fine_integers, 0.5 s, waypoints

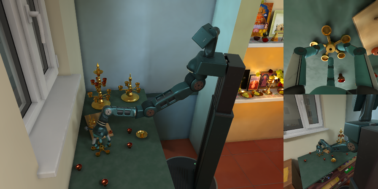R 619 298 45, 0 0 -100, -47 -88 0, 45, tips 0 -31 152, 27 15 152, -27 15 152. Base. Camera 184 1200 1019, 17 -84 -51, -98 -21 3
61925,29816,4487,-30463,7599,19,4504,0,-3076,15228,2684,1549,15247,-2661,1536,15241,0,0,0

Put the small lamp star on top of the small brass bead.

61895,29789,2374,-30486,7596,39,2674,0,-2274,15233,1989,1121,15256,-1966,1108,15250,0,0,0
